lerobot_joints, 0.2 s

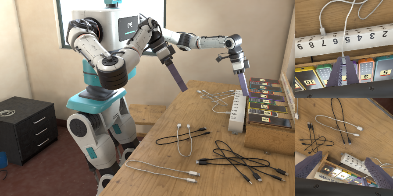R joints 70 39 -64 137 57 -101 61, 422 -104 224, 51 14 -85, -39 92 -8, 128. L joints 68 22 -58 63 50 -83 33, 673 194 115, 34 0 -94, -1 100 0, 11. Torso joints 355. Base. Camera 663 -1071 557, -35 86 -37, 93 37 0
{"right_j1.pos": 70.1, "right_j2.pos": 39.1, "right_j3.pos": -64.1, "right_j4.pos": 136.6, "right_j5.pos": 56.8, "right_j6.pos": -101.1, "right_j7.pos": 60.7, "right_grip.pos": 100, "left_j1.pos": 67.6, "left_j2.pos": 21.8, "left_j3.pos": -58.2, "left_j4.pos": 62.9, "left_j5.pos": 50.1, "left_j6.pos": -82.8, "left_j7.pos": 32.8, "left_grip.pos": 8, "t1.pos": 355.3, "forward.pos": 0.0, "left.pos": 0.0, "turn_left.pos": 0.0}

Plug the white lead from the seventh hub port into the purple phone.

{"right_j1.pos": 70.1, "right_j2.pos": 39.1, "right_j3.pos": -64.2, "right_j4.pos": 136.6, "right_j5.pos": 56.8, "right_j6.pos": -101.1, "right_j7.pos": 60.7, "right_grip.pos": 100, "left_j1.pos": 67.6, "left_j2.pos": 21.9, "left_j3.pos": -58.2, "left_j4.pos": 63.1, "left_j5.pos": 50.0, "left_j6.pos": -82.6, "left_j7.pos": 32.9, "left_grip.pos": 23, "t1.pos": 355.3, "forward.pos": 0.0, "left.pos": 0.0, "turn_left.pos": 0.0}
